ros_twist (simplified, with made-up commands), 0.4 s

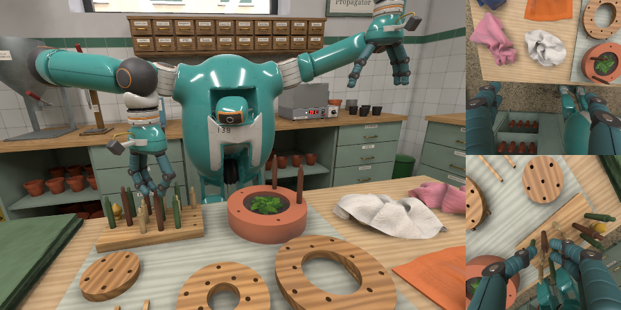R 425 -247 947, -3 -1 -100, -61 -79 3, 19, tips 0 -18 145, 12 17 147, -12 18 147. L 370 337 1157, 0 0 -100, 0 -100 0, 126, tips 0 75 145, 12 -74 147, -12 -74 147. Base. Camera 900 -151 1160, -94 17 -30, 19 98 -4

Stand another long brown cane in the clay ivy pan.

right_twist: {linear: {x: -0.001, y: -0.001, z: -0.075}, angular: {x: 0.00, y: 0.00, z: 0.00}}
right_gripper: {position: 0.019}
right_thumb: {thumb_x: 0.000, thumb_y: 0.000, thumb_z: 0.000}
right_index: {index_x: 0.000, index_y: 0.000, index_z: 0.000}
right_middle: {middle_x: 0.000, middle_y: 0.000, middle_z: 0.000}
left_twist: {linear: {x: 0.000, y: 0.000, z: 0.000}, angular: {x: 0.00, y: 0.00, z: 0.00}}
left_gripper: {position: 0.126}
left_thumb: {thumb_x: 0.000, thumb_y: 0.000, thumb_z: 0.000}
left_index: {index_x: 0.000, index_y: 0.000, index_z: 0.000}
left_middle: {middle_x: 0.000, middle_y: 0.000, middle_z: 0.000}
cmd_vel: {linear: {x: 0.000, y: 0.000}, angular: {z: 0.000}}
